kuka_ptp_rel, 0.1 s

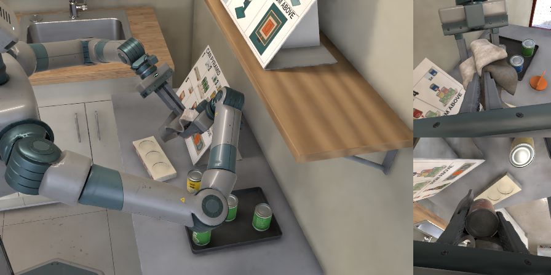R joints 64 29 -53 96 -83 88 118, 597 -33 225, -16 60 -78, -86 -47 -19, 58. L joints 63 33 -57 127 -120 72 15, 581 -13 276, 41 -64 -65, -89 -42 -14, 9. Torso joints 777. Base. Camera 7 -1086 1225, 40 64 -65, 87 -49 6

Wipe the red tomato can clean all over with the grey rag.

R: PTP_REL {A1 0.01, A2 0.00, A3 0.02, A4 -0.05, A5 0.06, A6 0.03, A7 -0.16}
R: GRIP(47.4)
L: PTP_REL {A1 -0.08, A2 0.02, A3 -0.01, A4 -0.04, A5 -0.03, A6 -0.04, A7 -0.07}
L: GRIP(6.0)
